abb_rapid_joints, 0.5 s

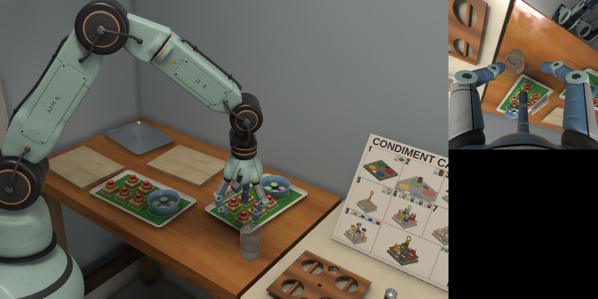R joints 46 21 102 9 50 -136, 323 -350 949, 1 -1 -100, 10 100 -1, 68, tips 0 -42 146, 36 21 147, -36 21 146. Torso joints 236. Base. Camera -535 -900 1663, 72 51 -48, 59 -81 3
MoveAbsJ [46.4,20.9,102.3,8.7,49.8,-136.0], vmax, fine, tool0;
g_MoveTo 68.4;
Set_thumb [0.0,-42.5,146.2];
Set_index [36.5,21.2,146.5];
Set_middle [-36.3,21.0,146.3];
Set_torso [236.4];
Set_base [0.0,0.0,0.0];

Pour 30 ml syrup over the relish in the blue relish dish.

MoveAbsJ [47.6,8.1,113.7,8.9,52.0,-136.7], vmax, fine, tool0;
Set_thumb [0.0,-42.3,146.2];
Set_index [36.4,21.0,146.5];
Set_middle [-36.4,21.0,146.2];
